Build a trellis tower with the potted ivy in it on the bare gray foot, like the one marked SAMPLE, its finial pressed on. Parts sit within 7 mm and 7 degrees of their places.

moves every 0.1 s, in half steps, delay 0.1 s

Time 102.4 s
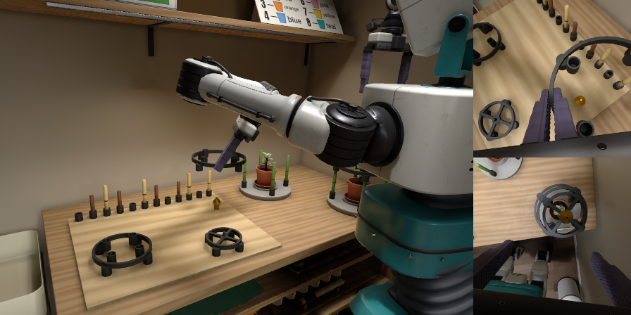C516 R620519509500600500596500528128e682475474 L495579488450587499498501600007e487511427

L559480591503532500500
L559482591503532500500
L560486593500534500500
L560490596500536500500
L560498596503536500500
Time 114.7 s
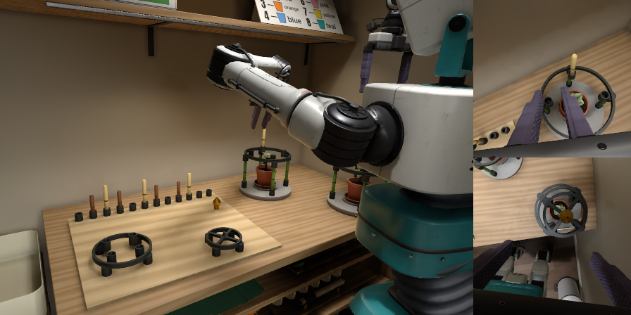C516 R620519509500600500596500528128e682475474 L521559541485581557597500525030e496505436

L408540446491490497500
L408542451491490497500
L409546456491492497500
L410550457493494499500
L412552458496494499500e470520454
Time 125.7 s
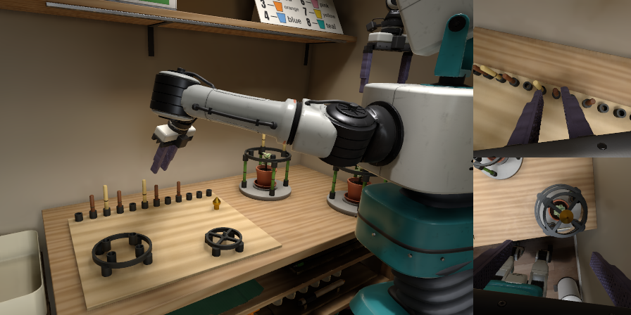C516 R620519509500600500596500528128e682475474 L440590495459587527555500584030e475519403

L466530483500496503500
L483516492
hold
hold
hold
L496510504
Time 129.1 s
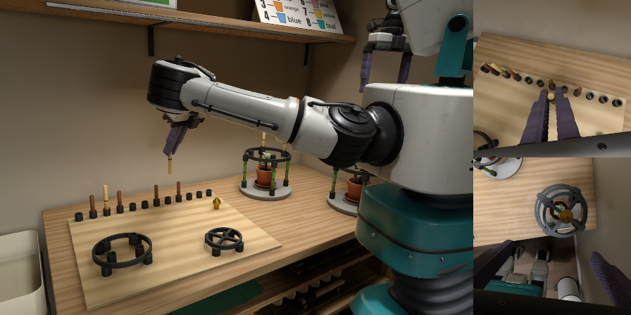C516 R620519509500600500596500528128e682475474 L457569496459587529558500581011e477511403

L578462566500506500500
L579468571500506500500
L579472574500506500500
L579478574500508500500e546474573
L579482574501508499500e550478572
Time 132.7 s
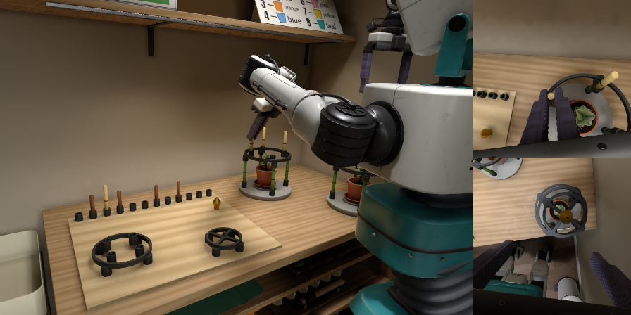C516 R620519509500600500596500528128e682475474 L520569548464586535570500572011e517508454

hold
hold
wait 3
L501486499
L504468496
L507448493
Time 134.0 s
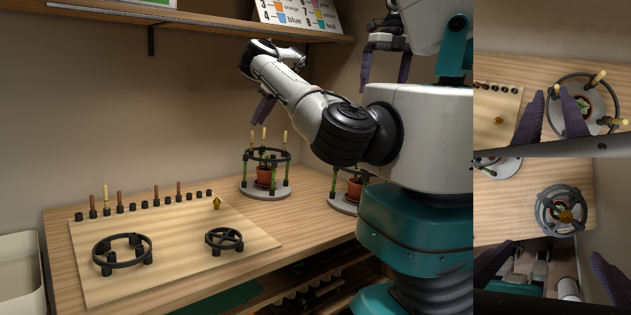C516 R620519509500600500596500528128e682475474 L524550538460585534565500576026e514496447

L436488420503480503500
L420504427501480504500
L412516439501480504500
L408524446501480504500
L406528450499480504500
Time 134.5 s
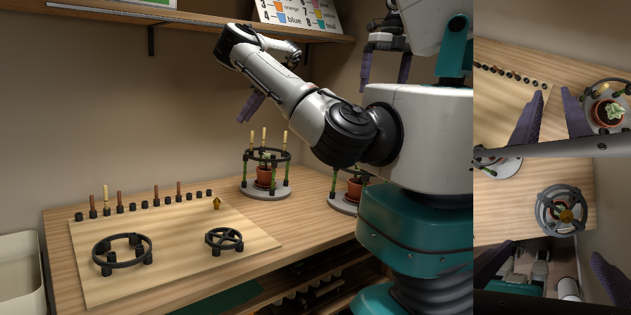C516 R620519509500600500596500528128e682475474 L505549518451582529550499587030e498494432

L406532453499480504500
L408534457501482504500e461516459
L406536459501484504500e464516459
L408536460501484504500
L409538461501486504500
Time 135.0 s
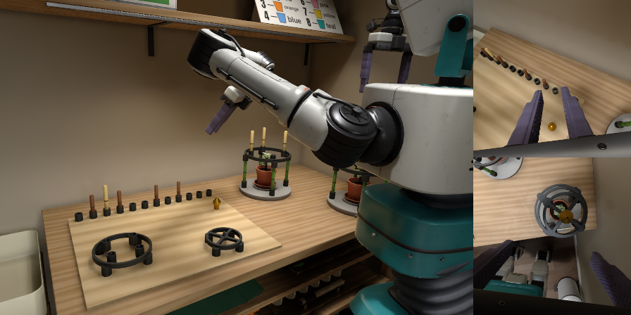C516 R620519509500600500596500528128e682475474 L477559505443580520533499594030e488500421

L409540464500488503500
L409540464500488503500
L409542464501488504500
L411544466501490504500
L411544466500492503500
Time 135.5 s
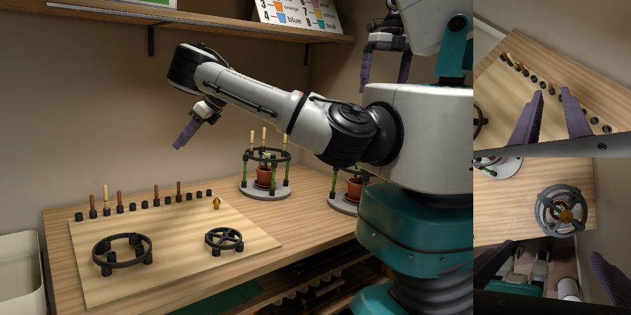C516 R620519509500600500596500528128e682475474 L454569496440578515523499597030e480508412

L411546466500492503500
L412546467500494503500
L413548466500494503500
L415548464
L416550466501496501500
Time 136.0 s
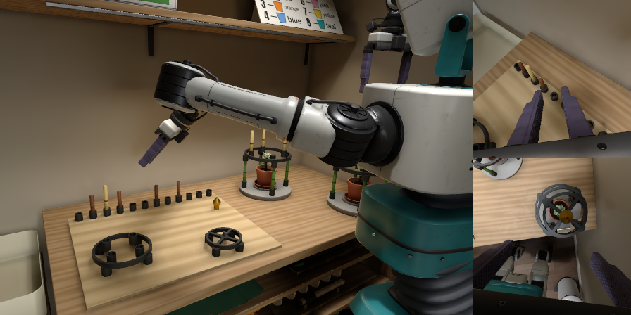C516 R620519509500600500596500528128e682475474 L430582486437577510517500599030e476517405

L425548468e491534483
L436544471501498501500e493530487
L452536478e496520493
L467526488e499510499
L483514495e499508501
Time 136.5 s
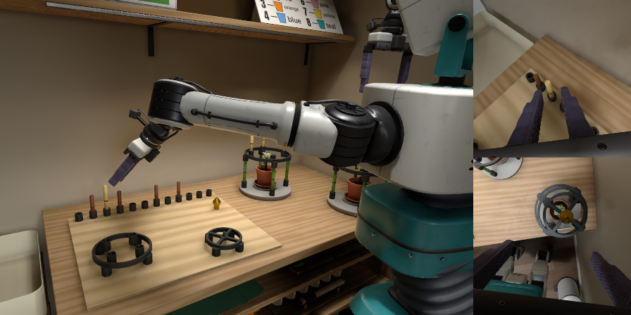C516 R620519509500600500596500528128e682475474 L412594479437577510515500599030e475523402

hold
hold
hold
L493508501
L486520503
L479530504
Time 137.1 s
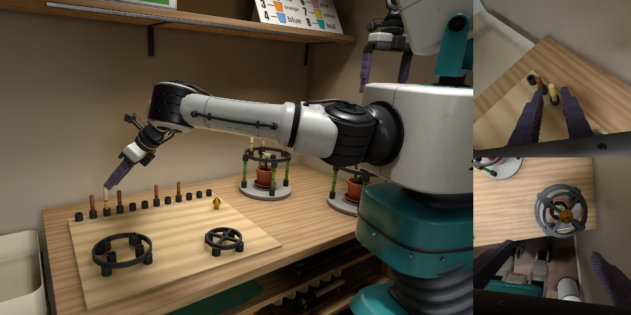C516 R620519509500600500596500528128e682475474 L410596478436577510515500599030e475524403

L475532506
L477528503
L484520502
L492510500
hold
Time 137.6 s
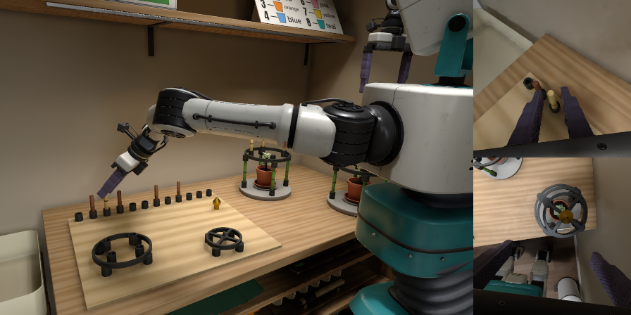C516 R620519509500600500596500528128e682475474 L404604479437577510515500599030e476527408

hold
L500498500500498500470
hold
hold
hold
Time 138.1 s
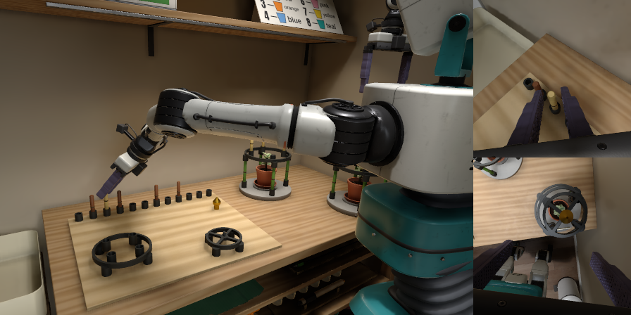C516 R620519509500600500596500528128e682475474 L404603479436577509514500599030e476527408

hold
hold
hold
hold
L500486500
L500468500
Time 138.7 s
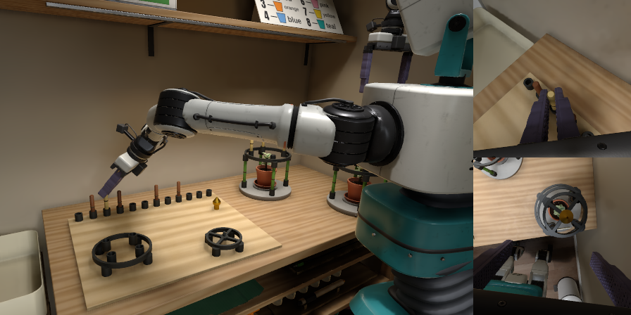C516 R620519509500600500596500528128e682475474 L404602479436577509514500599011e476527408

L501448499500502500500
L506432494499504501500
L522422480497508500500
L544420470499514499500
L563426475500518500500
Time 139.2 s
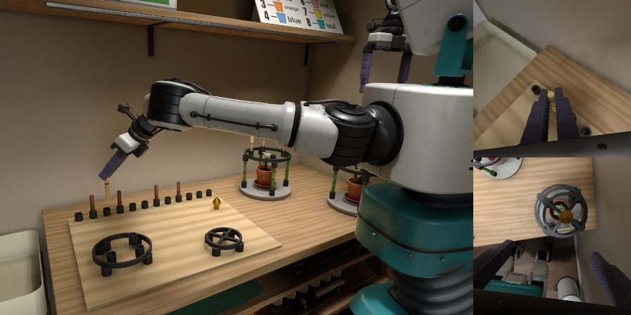C516 R620519509500600500596500528128e682475474 L409584476437577513521500598011e474522395

L576432488500518500500
L585440505499518499500
L589446517499518499500
L591450527499518499500e503480497
L592454534499518499500
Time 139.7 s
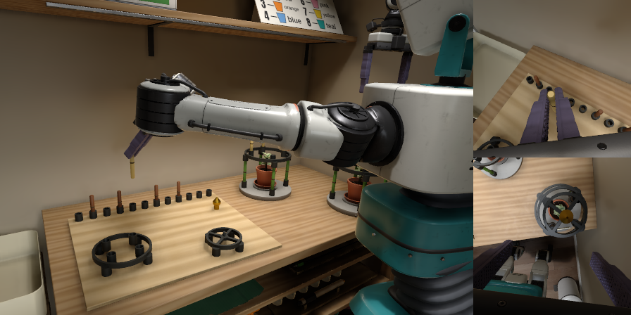C516 R620519509500600500596500528128e682475474 L432567478440576525538500593011e474520386

L592458540499518499500
L592464543499518499500
L592468546500516500500
L592470549500516500500
L592474551500516500500
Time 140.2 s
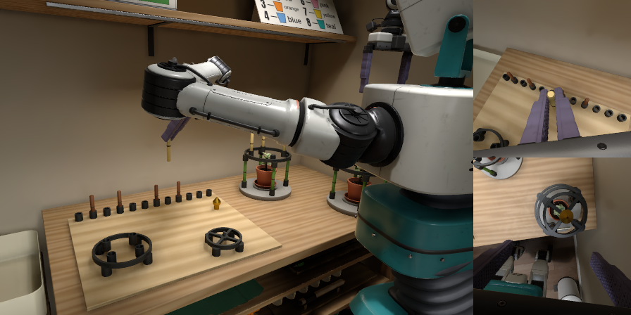C516 R620519509500600500596500528128e682475474 L460556491445576534554500584011e475513395

L592478551500514500500e518462554
L592482551500512497500
L592482554500512497500
L591486556500510500500
L591488556500510500500
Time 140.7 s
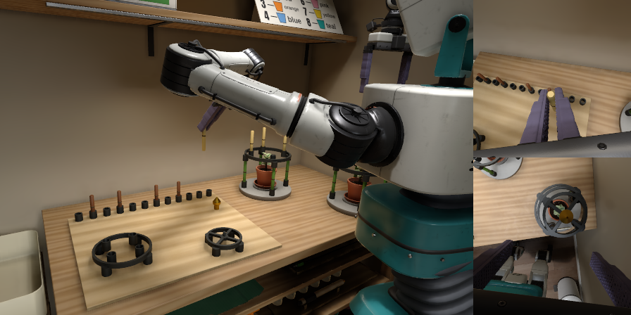C516 R620519509500600500596500528128e682475474 L483552504449577539561500579011e482504412

L592492554500510500500e540472567
L592496554501508499500e546474567
L592500554501506499500
L592504554500506500500
L591508553501506501500
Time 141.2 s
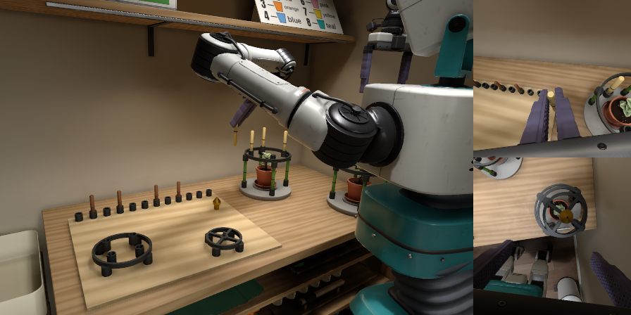C516 R620519509500600500596500528128e682475474 L508551519452577542567501575011e495499431

L592512551503506500500
L591516550501504499500
L587522549500504500500e567502557
L578526543e563504547
L565528533
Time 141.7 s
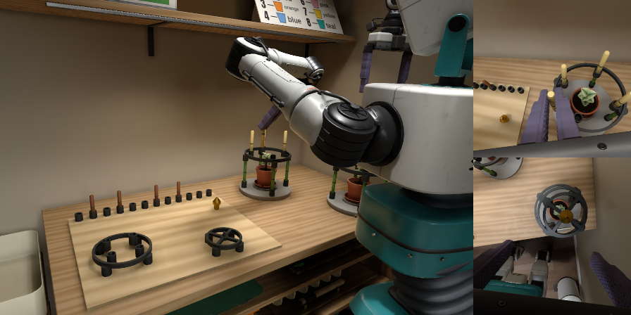C516 R620519509500600500596500528128e682475474 L534557533453577544569501572011e513499448

L544526521501502499500
L527522512
L511512506
L504504501
hold
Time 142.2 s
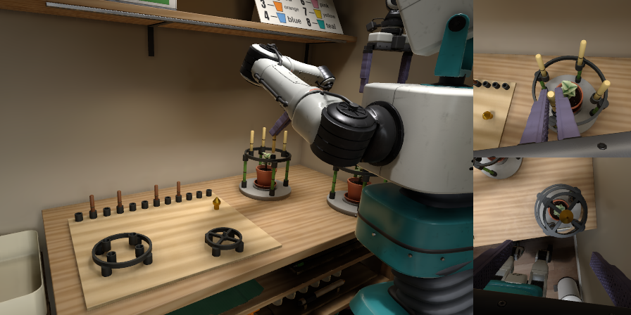C516 R620519509500600500596500528128e682475474 L539561536454577545570500572011e518502452

hold
L500504500
L499510499
L499516499
L500518500
L500520500
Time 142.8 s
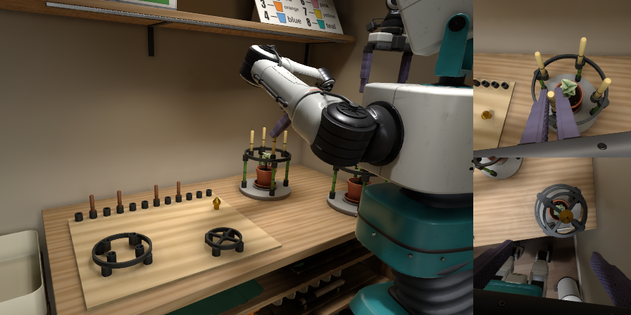C516 R620519509500600500596500528128e682475474 L539563536454577545570500572011e518503453

L500522500
L500520500
L500516500
L500510500
hold
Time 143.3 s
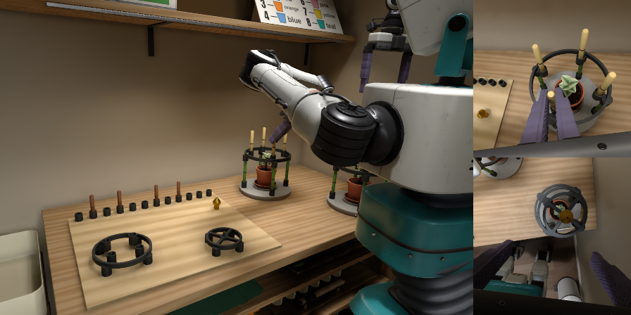C516 R620519509500600500596500528128e682475474 L539569536454577545570500572011e518506453

hold
L500500500500500500515
hold
hold
hold
hold
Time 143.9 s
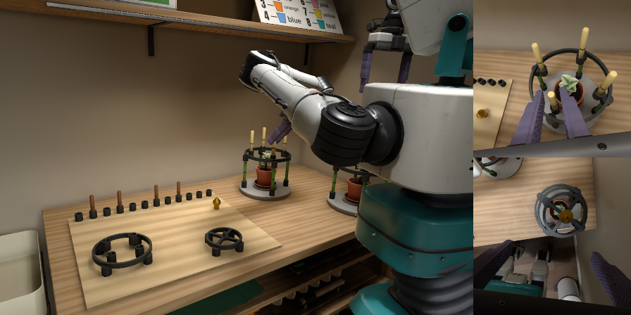C516 R620519509500600500596500528128e682475474 L539569536454577545570500572026e518506453

hold
L506486494
L511468489
L518448481
L520434472500496500496
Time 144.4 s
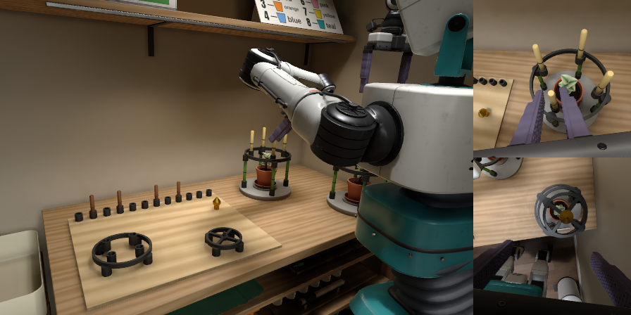C516 R620519509500600500596500528128e682475474 L541564534454577545570500572026e518502452

L509426448500488500500
L495432425501480501500
L472456408500476503500
L452484400500474503500e470460456
L438508403501472504500e467458451
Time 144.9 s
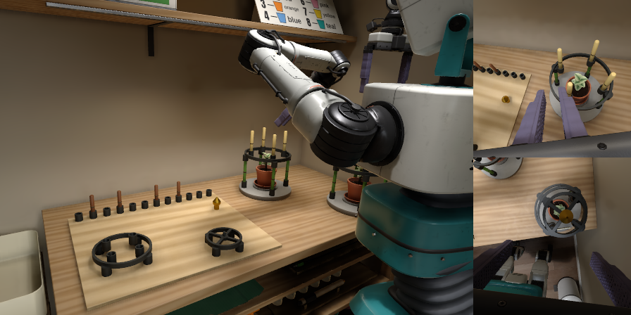C516 R620519509500600500596500528128e682475474 L540548516447576539559500581022e513491444

L431522407501470504500e470464451
L426534413499470504500e467482459
L424542417497468503500e460502466
L423548422500468503500e457514472
L421550426500468503500e459522474
